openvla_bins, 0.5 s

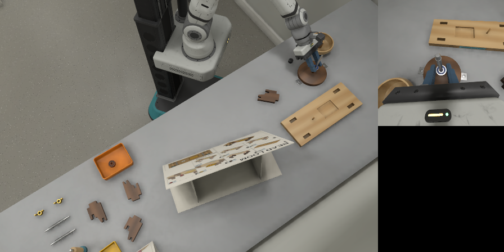R 524 -247 1319, 52 72 47, -71 66 -23, 27. Camera 2078, -6 -38 -93

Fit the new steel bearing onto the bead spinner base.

128 132 137 128 128 128 1
